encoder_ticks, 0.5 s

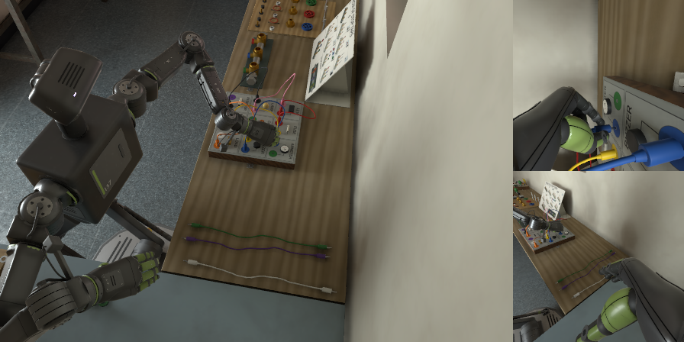R joints 71 74 -24 106 -52 97 -163, 322 -279 378, -31 38 -87, 77 64 1, 96, tips 15 -12 123, 21 106 124, 4 106 125, -13 107 122, -28 104 102. L joints 79 83 -106 124 6 -59 42, 456 440 71, 30 66 -69, -94 34 -8, 1, tips 15 -35 125, 16 -58 126, 7 -45 66, -10 -42 58, -21 -41 53. Torso joints 400. Base. Camera 698 -531 1247, -18 56 -81, 94 33 2
2851,2895,1775,3258,1454,3150,194,96,15,-12,123,21,106,124,4,106,125,-13,107,122,-28,104,102,2947,2994,836,3457,2111,1374,2531,1,15,-35,125,16,-58,126,7,-45,66,-10,-42,58,-21,-41,53,400,0,0,2048

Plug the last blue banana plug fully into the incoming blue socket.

2852,2894,1775,3258,1454,3150,194,96,15,-12,123,21,106,124,4,106,125,-13,107,122,-28,104,102,2952,2987,838,3454,2133,1366,2508,1,18,-50,120,18,-43,120,7,-45,63,-11,-43,56,-21,-41,51,400,0,0,2048
